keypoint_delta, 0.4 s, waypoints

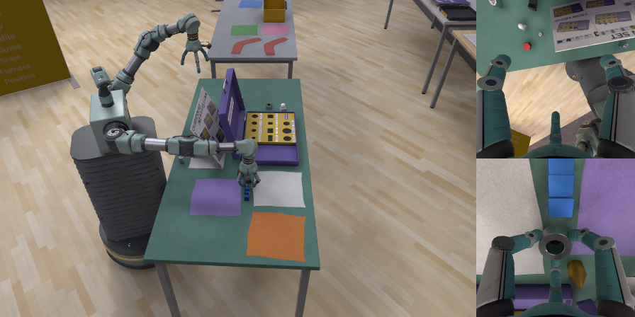R 7 1329 1333, -1 100 0, -83 -1 56, 46, tips 0 -32 147, 26 15 146, -27 15 146. L -271 942 1901, 0 100 0, 27 0 -96, 142, tips 0 82 147, 71 -41 147, -71 -41 147. Base. Camera 1354, -2 66 75, 100 4 0

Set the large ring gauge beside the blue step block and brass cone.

R498506500490500509515501493t500518494i479485490m521487490 L499500500501500500501500500
